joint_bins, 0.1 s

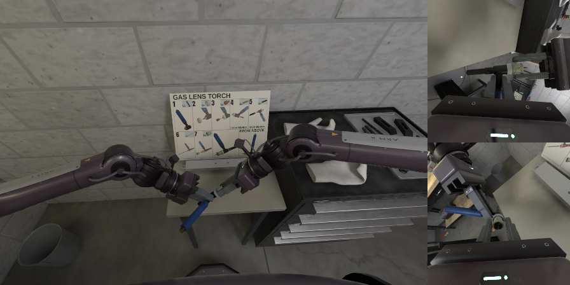R joints 91 58 -111 119 -36 19 -86, 380 -48 138, -11 70 -71, 83 -33 -45, 30. L joints 61 55 -84 118 -44 13 -38, 357 3 122, -14 -76 -63, -2 -63 77, 13. Torso joints 803. Base. Camera 134 -5 651, 66 -4 -75, -5 -100 0

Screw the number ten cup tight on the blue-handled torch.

131 128 124 129 131 127 87 60 128 128 128 128 128 128 128 1 128 128 128 128
